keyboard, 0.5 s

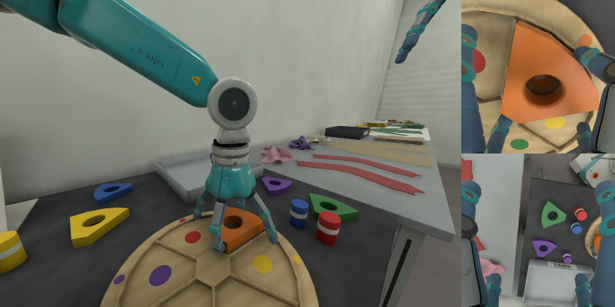R 361 -107 290, 0 100 0, -100 0 -7, 126, tips 0 -73 123, 72 0 123, 0 72 123, -72 0 123. L 1 205 240, 1 100 0, 39 -1 92, 84, tips 0 51 123, 75 0 122, 0 -46 123, -76 0 122. Base. Camera 242, 0 27 96, 100 0 0

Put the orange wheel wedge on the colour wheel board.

L> d1 f6 x15
